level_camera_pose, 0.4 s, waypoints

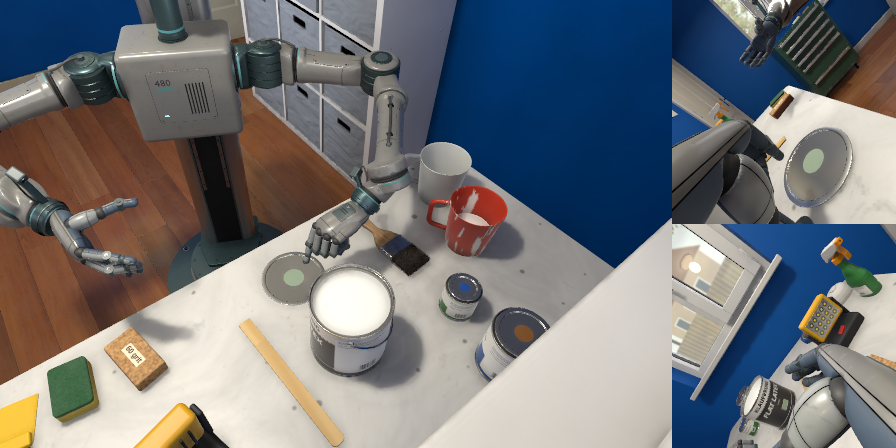R -333 581 482, 97 0 23, 23 25 -94, 93, tips 15 -10 122, 21 103 119, 5 105 123, -13 105 120, -28 102 98. L -10 755 575, -18 95 -24, 82 28 49, 44, tips 16 -4 121, 15 -89 122, 6 -37 87, -9 -31 78, -18 -32 70. Camera 815, 2 75 66, 100 -2 0
R417645371597500523523525406093t500500500i500500500m500500500r500500500l500500500 L498689394482595476582528549044t500500500i500500500m500500500r500500500l500500500

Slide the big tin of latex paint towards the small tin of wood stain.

Ri499500500m500500501 L493687383523587456577512563046t499501501i501497500r500500499l500500501
